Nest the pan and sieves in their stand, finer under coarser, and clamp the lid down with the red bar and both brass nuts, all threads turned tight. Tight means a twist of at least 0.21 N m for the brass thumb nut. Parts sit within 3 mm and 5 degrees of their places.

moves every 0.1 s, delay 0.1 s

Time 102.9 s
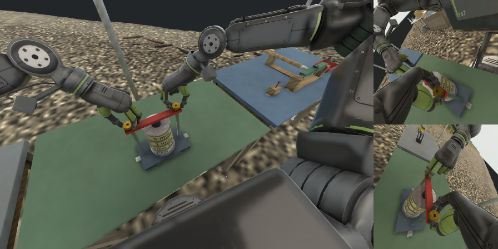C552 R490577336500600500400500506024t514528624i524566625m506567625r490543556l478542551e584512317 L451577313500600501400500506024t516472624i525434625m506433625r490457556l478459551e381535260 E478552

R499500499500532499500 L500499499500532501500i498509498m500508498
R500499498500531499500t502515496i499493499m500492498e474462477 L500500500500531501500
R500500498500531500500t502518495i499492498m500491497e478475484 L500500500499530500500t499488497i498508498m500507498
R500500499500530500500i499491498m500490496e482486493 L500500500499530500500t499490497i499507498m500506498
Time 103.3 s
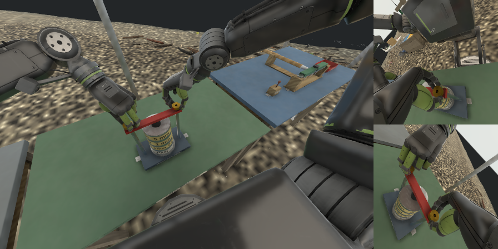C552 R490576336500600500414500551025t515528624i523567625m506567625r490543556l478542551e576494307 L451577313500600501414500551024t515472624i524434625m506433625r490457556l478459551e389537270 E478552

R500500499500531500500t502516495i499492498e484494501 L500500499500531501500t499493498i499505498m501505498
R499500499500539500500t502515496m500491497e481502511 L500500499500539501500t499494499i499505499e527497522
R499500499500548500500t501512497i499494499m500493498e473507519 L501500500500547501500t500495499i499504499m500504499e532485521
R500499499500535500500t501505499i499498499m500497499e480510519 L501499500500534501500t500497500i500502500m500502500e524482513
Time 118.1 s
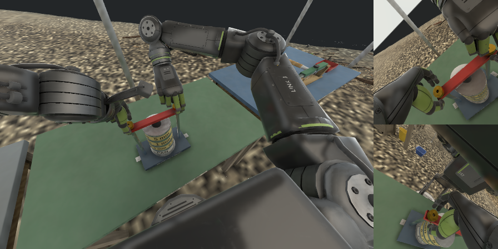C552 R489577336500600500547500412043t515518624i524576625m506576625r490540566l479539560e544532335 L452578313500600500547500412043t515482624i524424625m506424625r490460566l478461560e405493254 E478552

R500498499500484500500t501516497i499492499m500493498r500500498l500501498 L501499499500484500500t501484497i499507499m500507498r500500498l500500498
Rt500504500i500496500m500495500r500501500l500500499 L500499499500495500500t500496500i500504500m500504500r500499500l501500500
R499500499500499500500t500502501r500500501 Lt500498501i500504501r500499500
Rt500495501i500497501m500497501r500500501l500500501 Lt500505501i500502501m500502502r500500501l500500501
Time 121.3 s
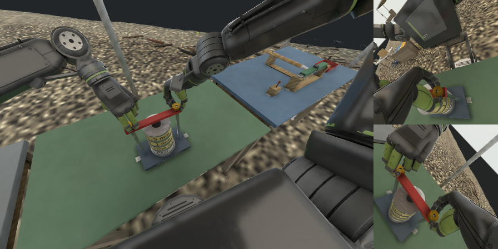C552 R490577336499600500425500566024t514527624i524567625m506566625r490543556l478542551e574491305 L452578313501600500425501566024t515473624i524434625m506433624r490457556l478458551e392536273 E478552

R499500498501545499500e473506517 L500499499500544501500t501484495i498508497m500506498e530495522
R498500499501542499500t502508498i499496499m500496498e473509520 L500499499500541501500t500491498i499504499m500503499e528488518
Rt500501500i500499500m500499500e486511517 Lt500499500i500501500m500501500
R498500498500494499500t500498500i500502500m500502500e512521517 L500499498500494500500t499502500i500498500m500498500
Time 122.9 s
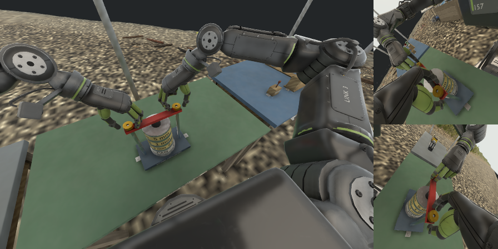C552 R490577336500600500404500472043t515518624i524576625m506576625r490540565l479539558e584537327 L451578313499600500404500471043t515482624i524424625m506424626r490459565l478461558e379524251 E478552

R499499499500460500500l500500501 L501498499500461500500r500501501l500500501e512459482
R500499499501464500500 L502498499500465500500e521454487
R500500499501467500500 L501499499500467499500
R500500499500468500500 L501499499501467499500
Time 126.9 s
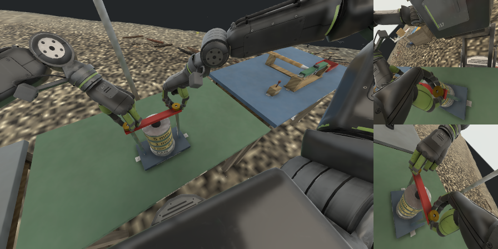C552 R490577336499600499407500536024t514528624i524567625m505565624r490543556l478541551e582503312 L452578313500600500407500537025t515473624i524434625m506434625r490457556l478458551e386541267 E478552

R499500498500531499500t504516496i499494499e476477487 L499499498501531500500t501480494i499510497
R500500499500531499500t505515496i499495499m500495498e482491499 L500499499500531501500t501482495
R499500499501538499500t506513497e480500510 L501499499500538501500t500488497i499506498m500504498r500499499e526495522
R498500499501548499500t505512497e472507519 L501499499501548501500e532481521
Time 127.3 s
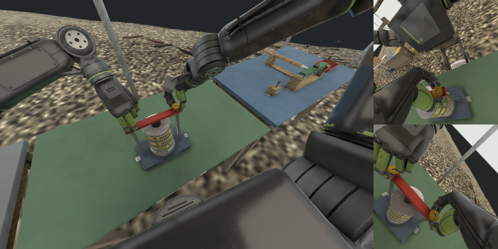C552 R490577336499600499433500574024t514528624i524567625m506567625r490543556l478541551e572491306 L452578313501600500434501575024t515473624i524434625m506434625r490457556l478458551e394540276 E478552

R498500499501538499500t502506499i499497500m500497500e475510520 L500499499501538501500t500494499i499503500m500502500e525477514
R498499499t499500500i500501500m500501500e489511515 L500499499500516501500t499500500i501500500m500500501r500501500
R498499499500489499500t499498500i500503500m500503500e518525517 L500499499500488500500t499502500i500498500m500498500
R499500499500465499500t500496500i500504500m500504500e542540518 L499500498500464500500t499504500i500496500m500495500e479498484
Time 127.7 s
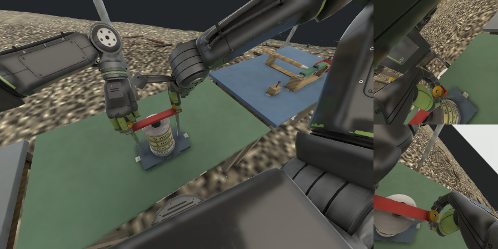C552 R490577336499600500475500597026t514527624i524568626m506567625r490543556l478541551e565495312 L452578313500600500477500597026t516474624i524433626m506433625r490457556l478458551e403534281 E478552

R500499500501454500500t501491500i500508500m500508500r500499502l500499502 L499500499500454500500t500508500i499491500m500491500r500501502l500501502
R501498500501456501500i500506500m500508500r500498504l501497503 L499499499501456500500t500508500i500492500r500501506l500501503
R500498500500459501500t501495500m500505500r500498507l500498505 L499498498501459500500t500505500i500495500r500501506l501502506e473498474
R499499500500461500500m500501500l500499503e519533509 L499498498500460500500t500501500r500501503
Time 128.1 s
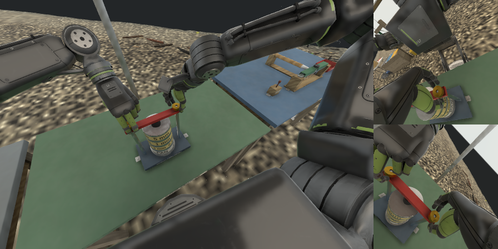C552 R490577336500600500427500568041t514519624i524575625m506575625r490542558l478540553e582510317 L452578313500600500428500569041t515481624i524426625m506425625r490459558l478459553e393534273 E478552

R499499500501461500500l500500502e513544515 L499499498500461499500r500500502l500500503
R501500500501460500500r500500502l501500502e507546516 L499500499501461499500r500500502l500500502
R501499500501457500500r500500502e497546518 L499499499501458499500r500500502l500500502
R500499500500455500500r500500502e485543520 L500499499500454500500r500500502
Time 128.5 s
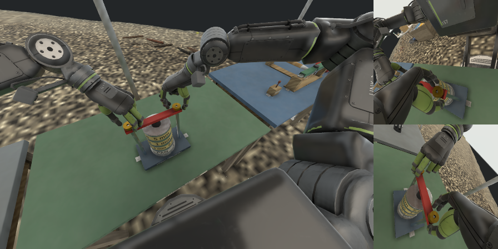C552 R490577336500600500401500516044t514518624i524576625m506576625r490541564l478539557e588526322 L452578313500600500401500517044t515482624i524424626m506424626r490459563l478460557e383531261 E478552

R500500499500453500500l500500502 L500499498500453499500r500500502
R500499499500454501500r500499501 L501498498501455499500r500500502e496473472
R499498499500456501500 L501498498501457499500l501501501e506461477
R499499499500460500500 L501498499500460499500e514456483
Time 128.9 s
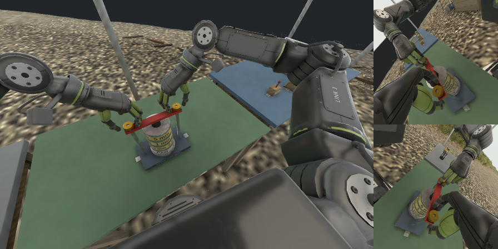C552 R490577336500600500412500452044t514518624i524576625m506576625r490541566l479539559e580539329 L452578313499600500412500452044t515482624i524424626m506424626r490459565l478460559e379523248 E478552

R500500499501464500500 L501498499500464499500
R500500499501466500500 L501499499500465500500
R500499499500466500500e468498507 L501499499500465500500e519475502
R500499499500466500500 L501499499500465499500e511492510
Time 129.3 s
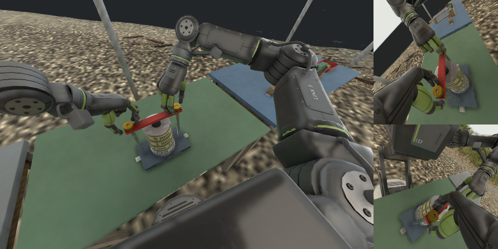C552 R490577336500600500452500412044t514518624i524576625m506576625r490540566l479539559e566541334 L452578312500600500451500413044t515482624i524424626m506424626r490459566l479461560e386505243 E478552

R500499499501466500500 L500499500500465499500e506504517
R499500499501460500500e465495503 L500499500500459500500e513501526
R499500499500451500500e461481499 L501499500500451500500
R500499498500447500500e462466494 L502499500501447499500
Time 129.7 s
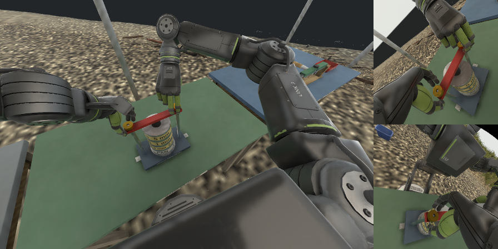C552 R490577336499600500504500400044t514518624i524576625m506576625r490540566l479539559e553540336 L452578312500600499504499400044t515482624i524424626m506424626r490459566l479461560e391503249 E478552

R501498498501446500500t501502500i500497500m500498500e465455488 L503499499501445500500t500497500i500503500m500503500
R501498498500460500500t501505500i500495500m500495500e476465488 L502499498500459500500t500490500i500510500m500505500
R501499499500481500500t501514498i499493499m500494499r500500499l500500499 L501499499500480500500t500495500i500505500m500505500
R499500499500493500500t500505500i500495500m500495500r500501500l500500501e495494497 L500500499499493500500t500495500i500506500m500505500
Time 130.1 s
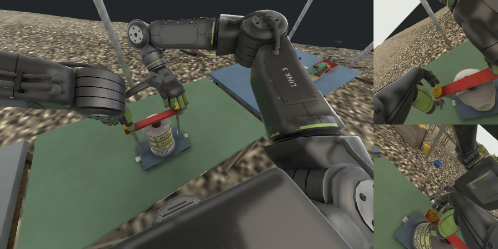C552 R489577336500600500569500428040t515519624i524573625m506574625r490540566l479539559e539524332 L452578312500600501569501427037t515479624i524427626m506427626r490459566l479461560e409496261 E478552

Rt500503500i500495500m500496500 L500499499499498500500t500496500i500501500m500505500
Rt500496501i500501501m500496501r500500501 L500499499t500499500i500502500m500501500
R501499499t500501500i500498500m500499500l501500500 Lt501489497i499507498m500505498r500500499l500499498
Rt501518495i499490497m500492497r500500498l501501498 Lt501484495i499509497m500507497r500500497l500500497
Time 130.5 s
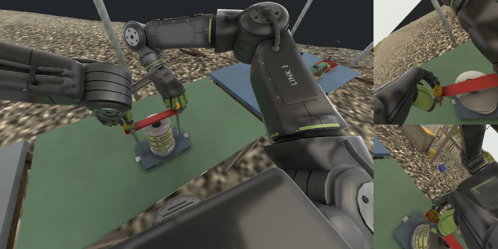C552 R489577336500600500573500432029t515525624i524570626m506568625r490541566l478539560e538523331 L452578312500600500573500432028t515474625i524431626m506431626r490459566l479461560e411495262 E478552

Rt503534487i498482494m500486493r500500497l501500497 Lt501487496i499508498m500506497l501500497
R500499499500501500500t504535485i497481494m500484493r500500497 L500499499500501500500t501484495i499511497m500508497r500500497l501500497
R500499499500516500500t504532487r500500497l501500497 L500499499500517500500t502483495m500509497r500500497
R501499499500538500500t503530488m499486495r500500497 L500499499500539500500t502482495l500500498
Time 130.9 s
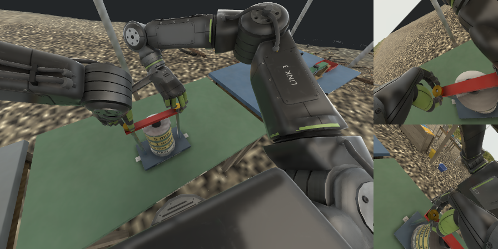C552 R489578336500600500573500432023t515529623i524567625m506566624r490540564l479539557e538523332 L452578312500600500573500431024t515472624i524433625m506433624r490460563l479461557e410495262 E478552

R501499499500551500500t503528489i498484495m499487495r500500497l501500497e528501502 L500498499500552500500r500500497l500500498e452519471
R501499499500553500500t503525491i498487496m499490496r500500497l500500498 L500498499501555500500l500500498
R501499499500550500500t502520493i499489497m500492497l500500498e536498499 L500499499501552500500m500507498r500499497l500499498
R500499499500543500500t502516495i499491498m500494498r500501497l500500498e535504499 L500499499501545500500
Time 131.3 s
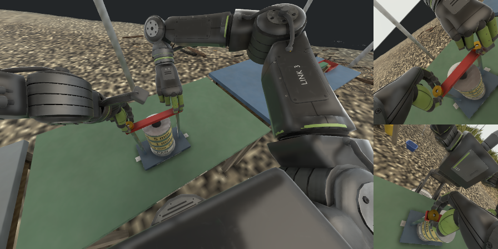C552 R490577336500600500516500401023t515528624i524567625m506566624r490540560l479539554e550523332 L452578312500600499514499401024t515472624i525434625m506433625r490460560l479461554e393503251 E478552

R500499499500539500500t502513497i499492499m501495499l500501498 L500499499500541500500t501483495i498509498r500499498l500499498
R501499499500538500500t502512497i498493499m500496499e535510497 L500499499500539501500t501487496i498507498m500505498r500499498
R501499499500536500500m500496499r499501498 L500498499501538500500t501488497l500499499e483532499
R500499499500536500500t502511497i499494498m500497499l500501499 L500499499501538500500r499499499l500499499e484540506
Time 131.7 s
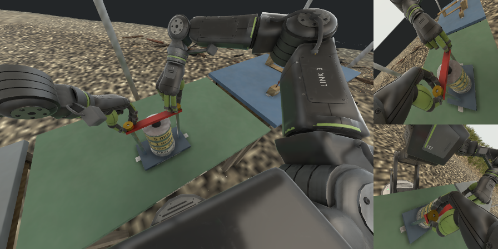C552 R490577336500600500456500410025t515527624i524567626m506566625r490541557l479540552e565525331 L452578313500600499453499412024t515472624i524433625m506433625r490459557l479460552e381514245 E478552

R500499499501538500500r499501499 L500499499500540500500i499507499r499499499
R500499498501539500500t501513497m500496499r500502499l500501499 L500499499500541501500
R500499498500541501500t502517495i498492498m500495498 L500499499500543501500
R500499498500543501500t502520494i498491497m500493497e524483481 L500499499500545500500t500488497m500504499r500499500
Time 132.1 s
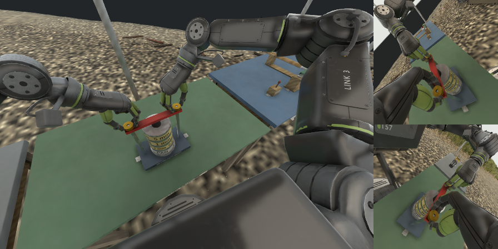C552 R490578336501600500415501447025t515527624i524567625m506566625r490542556l478541551e578524326 L452578313500600500412500452024t516472624i524433626m506433625r490458556l478458551e377528249 E478552

R500499498500544500500t503520494i498491498 L500500498500546500500
R499499498500542500500t503521494i498490498m500492498e506467479 L500499498501544500500t500489497e518510531
R499499498500538500500t504522493i498489497m500492497 L500499499501540500500t500488497i499507498
R499499498500535500500t504521494e485455477 L500499499500537500500t501487497i499508498m500505499
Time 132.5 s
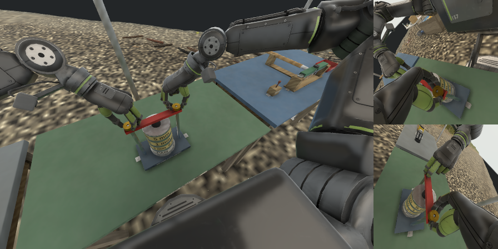C552 R490578336500600500400500507024t514527624i524566625m506565624r490543556l478541551e585514318 L451578313500600500401500515025t515472624i524433626m506433625r490457556l478458551e382536261 E478552

R499500498500534499500t504520495i499491498m500493498 L500500498500535501500i499507498
R500499498500532499500t505518495i499492498m500494498e475464481 L500500498501533501500t501488497e521500523
R500499498500531499500t505517495i499493498m500495498e482483492 L500500498500531501500t500489497i499506498m501503498
R499500498501532499500t505514496i499493498m500495498e484495503 L500500499500532501500i499505499m501503499
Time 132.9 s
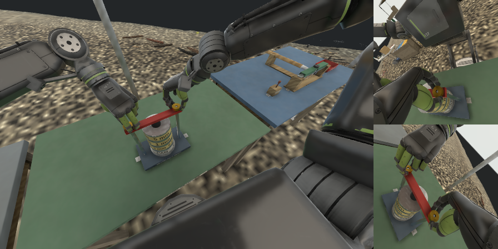C552 R490578336500600499416500554024t514527624i524566625m506566625r490543556l478541551e578496308 L452578313501600500422500563024t515473624i524434625m505434625r490457556l478458551e391538272 E478552

R498500499501539499500t504512497i499494498e480503513 L500500499500540501500t500490498m501502499e527497522
R498500499501543499500t503509498i499494499m500496499e474508519 L500499499501545501500t500491498i499504499e530485519
R498500499501530500500t501504500i500498500m500498500e481510517 L500500499501530501500t500496499i500502499m500501499e521484511
R498500498500507500500t500499500i500501500m500501500e497513513 L500500498500506501500t500501500i500499500m500499500
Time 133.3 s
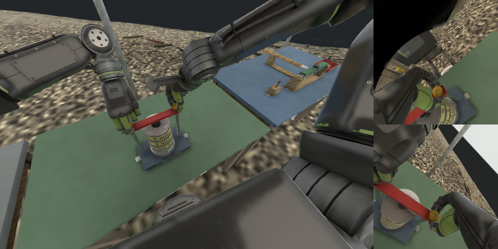C552 R490577336500600500457500590025t514527624i524567625m506566625r490543556l478541551e570496312 L452578313500600500469500595025t515474624i524434626m506433625r490457556l478458551e402535280 E478552

R498500498500482499500t500498500i500503500m500503500e521523512 L499500498500481500500t499503500i500497500m500497500
R499500498500463499500t501496500i500505500m500505500 L499500499501461500500t499504500i500495500m500495500
R500499498500457500500t501491500i500508500m500508500r500499502l500499501 L499499499501455500500t500508500i500491500m500492500r500500503l500501501e471498476
R501498499500459500500t501493500m500507500r500498506l500498505 L499498498500457500500t500506500i500493500r500502506l501502505
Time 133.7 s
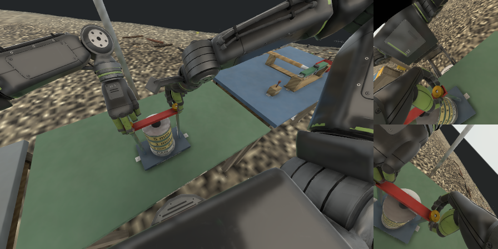C552 R490578335500600500441500580031t514525624i524570626m506570625r490543556l478541551e577505316 L452579313500600500451500587031t515477624i524431625m506431625r490457556l478458551e399533278 E478552

R501498500500461500500m500504500r500498504l500499504e522532507 L499499498500460499500r500501504l500501504e474496474
R500499500500461501500r500499507l500500505e517542513 L499499499500460499500r500502505l500501503
R500500500500461501500r500499505l501499504e511547516 L499499499501460500500r500501504l500500502
R501500501501459500500r500499505l501499504e500547518 L499499499501458500500r500502503
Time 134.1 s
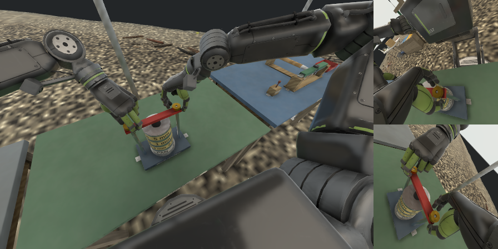C552 R490578335500600499406500533043t515518624i524576626m506576625r490541561l478540555e587519319 L452579313500600500409500542043t515482624i524424625m506425625r490458561l478460555e388531267 E478552

R501499500501455500500r500500502e489546520 L500499498500454499500r500500502l501500502
R501499500500452500500r500500501 L500498498500451499500r500500502
R500499500500453500500 L500498499501453499500l500500502
R499499500500457501500 L500498499501456499500l500500502e501469475
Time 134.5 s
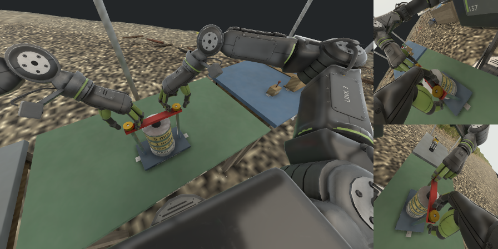C552 R490578336500600499405500469044t515518624i524576626m506576625r490540566l479539559e584537327 L451579313499600499403499475044t515483624i524424625m506425625r490460565l479460557e380525252 E478552

R499499499500460501500 L501498498500459499500
R500499499501465500500 L502498498500464499500e519456486
R500500500501468500500 L502499499500467499500
R500499500500469500500 L501499499500467500500
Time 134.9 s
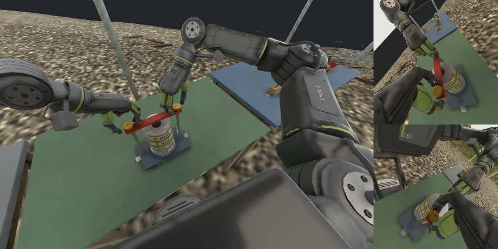C552 R490578336500600500438500421044t515518624i524576626m506576625r490540566l479539559e571540333 L452579312500600500434500425044t515483624i524424625m506425625r490460566l478461559e383510243 E478552

R500499500500469500500e471496506 L501499499500467500500e522475502
R500500500501469500500 L501499500500468500500e510493509
R499499500501469500500 L500499500500467499500e505504516
R499499499500463500500e467495502 L500499500500460499500e512501524
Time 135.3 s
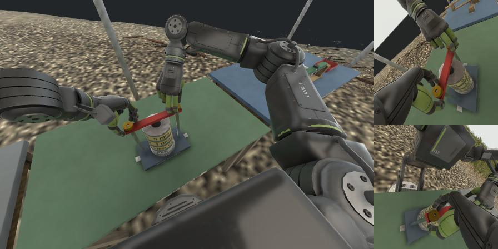C552 R490578337499600500480500402044t515518624i524576626m506576625r490540566l479539559e559540336 L452579312500600500476499403044t515483624i524424625m506425625r490460566l478461559e392499244 E478552

R499499499500454500500e462481499 L501499500500451500500
R499499499501448500500e462468494 L502499500500446500500
R500499499501448500500t500502500i500497500m500498500e465457488 L502499499501445500500t500497500i500503500m500502500
R500499498500461500500t500512500i500488500m500488500e475465488 L502498498501459500500t500488500i500512500m500511500
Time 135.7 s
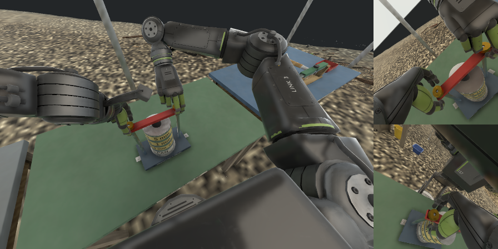C552 R490578336500600500543500410044t515518624i524576626m506576625r490540566l479539559e545533335 L452579313500600499541499409044t515483624i524424625m506425625r490460566l478461559e404495254 E478552

R500499499500480500500i500488500 L501499499500480500500t500488500i500512500
R499499499500493500500t500502500i499498500m500498500 L500500500499493500500t500497500i499501500m500501500
Rt501510497i498495498m500496498r500500499l500500499 L500500499t501489497i499505498m500504498r500500498l501500499
Rt503526490i497486495m500488494r500500497l500500498 Lt503473490i498512496m499512495r500500497l501500498
